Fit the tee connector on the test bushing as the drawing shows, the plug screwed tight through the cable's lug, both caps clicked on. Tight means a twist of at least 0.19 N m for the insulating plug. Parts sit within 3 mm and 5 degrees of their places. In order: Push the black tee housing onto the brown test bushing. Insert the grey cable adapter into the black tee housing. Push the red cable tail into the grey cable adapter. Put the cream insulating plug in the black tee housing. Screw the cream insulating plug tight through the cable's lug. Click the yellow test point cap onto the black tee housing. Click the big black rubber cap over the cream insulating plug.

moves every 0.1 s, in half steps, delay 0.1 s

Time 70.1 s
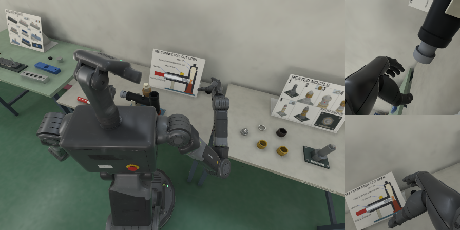C552 R556669439447545572576487564096t515488623i521606624m504606625r487607622l472604602e559696324 L394717463457566561470554421056t515487624i521416625m504416625r487416621l472417610e359705352

L404526518468502507500t500498500i500505500m500504500r500504500l500501500
L407526517466500506500t500495500m500501500
L407526517466500503500t500499500m500502500r500501500
L407528517466502503500t500496500i500503500m500502500
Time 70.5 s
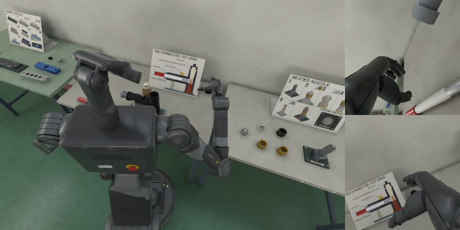C552 R556669439447545572576487564096t515488623i521606624m504606625r487607622l472604602e559696324 L374723466453576545467532411045t515483624i521423626m504423625r487423621l472421609e345695357

L411528518467502501500t500501500i500501500m500501500
L418524517469502501500
L432520514476502502500i500499500m500499500
L451516509483502502500
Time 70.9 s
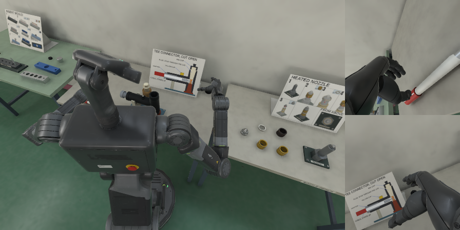C552 R555669439447545572576487564096t515488623i521606624m504606625r487607622l472604602e559696324 L355729469452584526465509407042t515482624i521425626m504424625r487423621l472421610e337684364

L472510505488500500500
hold
L497498501
hold
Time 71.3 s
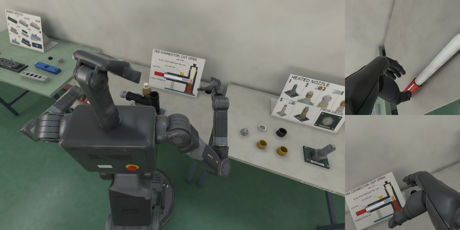C552 R555669439447545572576487564096t515488623i521606624m504606625r487607622l472604602e559696324 L348732470451585518465500406044t515482624i521424626m504424625r487423621l472421610e336681366

hold
hold
hold
L503500499
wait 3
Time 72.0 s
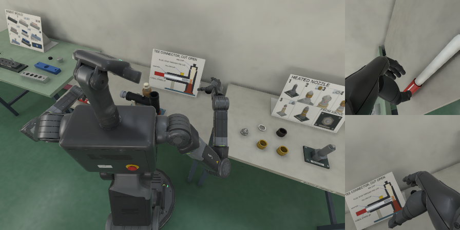C552 R555669439447545572576487564096t515488623i521606624m504606625r487607622l472604602e559696324 L348732470451585518465500406044t515482624i521424626m504424625r487423621l472421610e336681366

L494510503
L485522505
L479534509498502499500
L477540508497502501500
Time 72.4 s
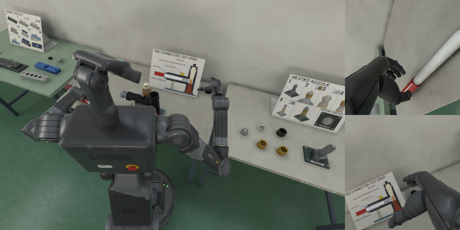C552 R555669439447545572576487564096t515488623i521606624m504606625r487607622l472604602e559696324 L346735471451585518465500406044t515482624i521424626m504424625r487423621l472421610e336682367

L479536509
L483530506
L485524505
L489520503
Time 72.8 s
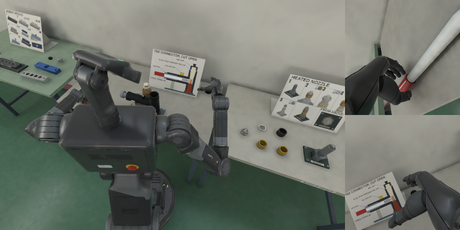C552 R555669439447545572576487564096t515488623i521606624m504606625r487607622l472604602e559696324 L342743473451585518464499407044t515482624i521424626m504424625r487423621l472421610e338683368

L495510501
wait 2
Lt500497500i500503500m500503500r500503500l500502500
Lt500495500i500506500m500505500r500505500l500504500
Lt500495500
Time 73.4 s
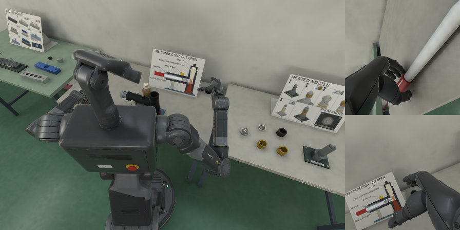C552 R555669439447545572576487564096t515488623i521606624m504606625r487607622l472604602e559696324 L341745473451585518464499407043t515482624i521425626m504424625r487423621l472421610e339684368

Lt500496500i500506500m500505500r500505500l500504500
Lt500496500i500506500m500505500r500505500l500504500
Lt500496500i500506500m500505500r500505500l500504500
Lt500496500i500506500m500505500r500505500l500505500
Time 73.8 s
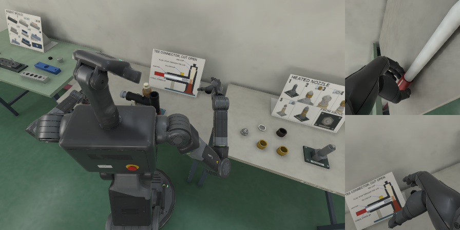C552 R555669439447545572576487564096t515488623i521606624m504606625r487607622l472604602e559696324 L341745473451585518464499407030t515477624i521432626m504431625r487430621l472426610e339684368

Lt500500499i500501500m500505500r500505500l500505500
Lt500495499i500504499m500501500r500506500l501507500
Lt501483495i499509497m500503498r500505500l501507500
Lt503472491i499515495m500505497
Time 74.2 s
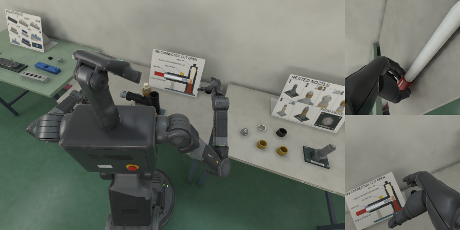C552 R555669439447545572576487564096t515488623i521606624m504606625r487607622l472604602e559696324 L341745473451585518464499407027t515476624i521435626m504434626r487436621l472433610e339684368

Lt503470489i499516494m500507497
L499496502t503471490i499517494m500508497r501504499
L499482502499500497500e489486503
L499466502
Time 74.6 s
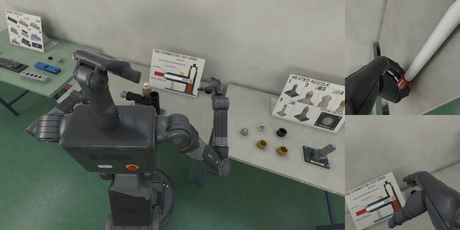C552 R555669439447545572576487564096t515488623i521606624m504606625r487607622l472604602e559696324 L341745473451585518464499407023t515473624i521435626m504434625r487439622l473438610e339684368

L500450500499498495500
L502438501498500492500
L501424505496500491500
L503420515493500492500
